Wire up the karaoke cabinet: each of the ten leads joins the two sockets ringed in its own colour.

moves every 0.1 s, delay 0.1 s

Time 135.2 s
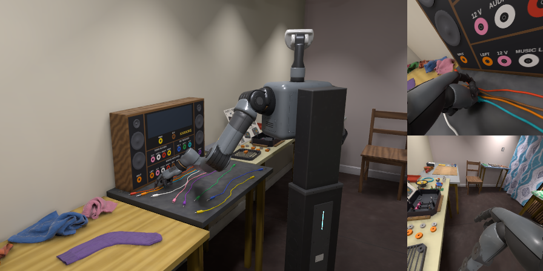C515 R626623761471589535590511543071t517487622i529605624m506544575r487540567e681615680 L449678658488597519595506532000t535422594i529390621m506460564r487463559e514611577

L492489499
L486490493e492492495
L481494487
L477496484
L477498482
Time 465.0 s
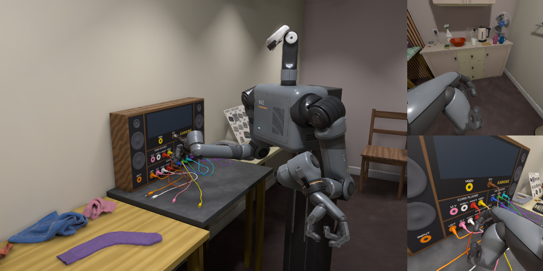C515 R457641652446584499492496600011t517527608i526565609m506544575r487540567e569623651 L580626439466584458412487545011t518473608i526435609m506456575r487460567e625625531

R485519473495483495500
R485520474495483495500
R485522475495483495500
R486525477496483495500
R486527479497483496500
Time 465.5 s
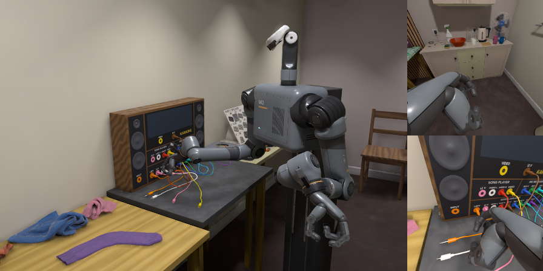C515 R449653637459588475460507592011t517527608i526565609m506544575r487540567e564623653 L580626439466584458412487545011t518473608i526435609m506456575r487460567e625625531

R487530485499484497500e487496510
R489530490500486498500
R493525497500491499500
R497519501
R499512501500500500500
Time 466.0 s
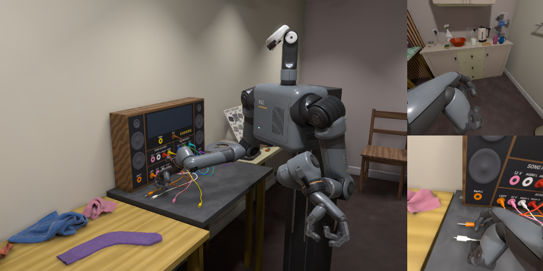C515 R443667629472589465439512578011t517527608i526565609m506544575r487540567e558621657 L580626439466584458412487545011t518473608i526435609m506456575r487460567e625625531

R499507500
R499503500
R500502501
hold
hold
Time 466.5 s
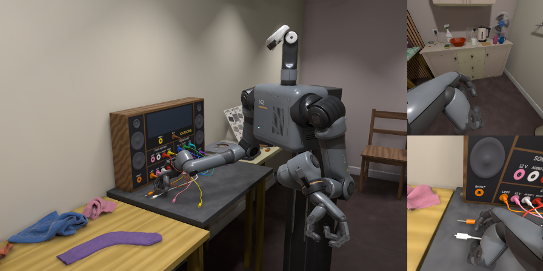C515 R443672629472589464438512578011t517527608i526565609m506544575r487540567e558622656 L580626439466584458412487545011t518473608i526435609m506456575r487460567e625625531

hold
R495502497
R490505494500499500500
R488509493
R489511494500499500500
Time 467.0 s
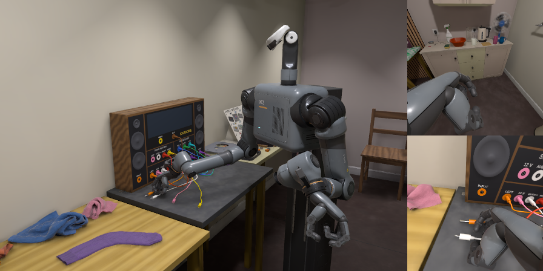C515 R440674628472589464437512577011t517527608i526565609m506544575r487540567e555622655 L580626439466584458412487545011t518473608i526435609m506456575r487460567e625625531

R494512497500499500500
R498511499500499500500
R500508500
hold
Rt500501500
